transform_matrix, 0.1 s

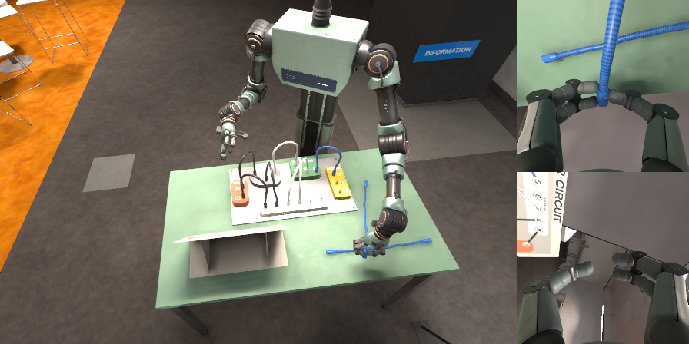R 534 -161 421, 90 44 -1, -17 36 92, 23, tips 0 -20 129, 12 19 131, -12 20 131. L 522 427 80, 18 -13 -98, -23 96 -17, 10, tips 0 14 129, 12 -12 130, -12 -13 131. Base. Camera 1088 278 1188, -54 -30 -78, -44 90 -4
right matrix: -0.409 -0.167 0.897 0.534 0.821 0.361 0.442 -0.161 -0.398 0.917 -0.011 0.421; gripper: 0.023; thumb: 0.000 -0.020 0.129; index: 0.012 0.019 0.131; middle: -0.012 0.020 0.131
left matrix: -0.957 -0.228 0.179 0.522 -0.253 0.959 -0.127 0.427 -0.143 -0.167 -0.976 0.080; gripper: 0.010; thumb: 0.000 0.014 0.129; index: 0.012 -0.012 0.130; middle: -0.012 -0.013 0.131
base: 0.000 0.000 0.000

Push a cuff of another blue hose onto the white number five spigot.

right matrix: -0.409 -0.168 0.897 0.533 0.821 0.361 0.442 -0.161 -0.398 0.917 -0.009 0.421
left matrix: -0.971 -0.223 0.091 0.515 -0.239 0.932 -0.272 0.403 -0.024 -0.286 -0.958 0.102; gripper: 0.000; thumb: 0.000 -0.001 0.120; index: 0.012 0.001 0.123; middle: -0.012 0.001 0.123
